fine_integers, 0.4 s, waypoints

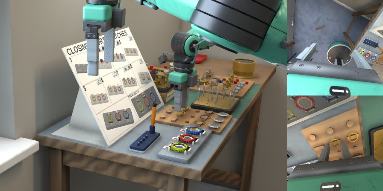R 511 -345 41, 0 0 -100, -38 -93 0, 33. L 629 216 309, 0 0 -100, 0 -100 0, 110. Base. Camera 373 1141 545, 17 -94 -30, -98 -19 4
51093,-34494,4113,-30793,6060,58,3321,62906,21581,30882,-31404,-2,28,11000,0,0,0

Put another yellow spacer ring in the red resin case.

51168,-34530,2808,-30854,6089,-82,3321,62904,21599,30885,-31406,-3,8,11000,3,2,0
